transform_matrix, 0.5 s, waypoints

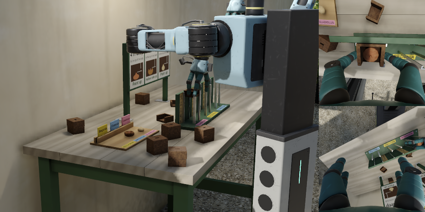R 371 -297 370, 0 0 -100, 0 100 0, 112, tips 19 -66 131, 19 66 131, -19 66 131, -19 -66 131. L 329 -13 140, 7 10 -99, 42 -91 -7, 51, tips 17 31 129, 19 -36 131, -19 -74 125, -19 75 125. Base. Camera -871 1238 498, 73 -64 -24, -66 -75 0
right matrix: -1.000 0.002 -0.002 0.371 0.002 1.000 0.002 -0.297 0.002 0.002 -1.000 0.370; gripper: 0.112; thumb: 0.019 -0.066 0.131; index: 0.019 0.066 0.131; middle: -0.019 0.066 0.131; ring: -0.019 -0.066 0.131
left matrix: 0.906 0.418 0.068 0.329 0.410 -0.906 0.102 -0.013 0.104 -0.065 -0.992 0.140; gripper: 0.051; thumb: 0.017 0.031 0.129; index: 0.019 -0.036 0.131; middle: -0.019 -0.074 0.125; ring: -0.019 0.075 0.125
base: 0.000 0.000 0.000

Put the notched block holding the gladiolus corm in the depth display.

right matrix: -1.000 0.002 0.000 0.370 0.002 1.000 0.001 -0.297 0.000 0.001 -1.000 0.370
left matrix: 0.767 0.445 0.462 0.329 0.350 -0.894 0.279 -0.013 0.537 -0.052 -0.842 0.123; gripper: 0.036; thumb: 0.018 0.024 0.128; index: 0.019 -0.024 0.129; middle: -0.019 -0.074 0.124
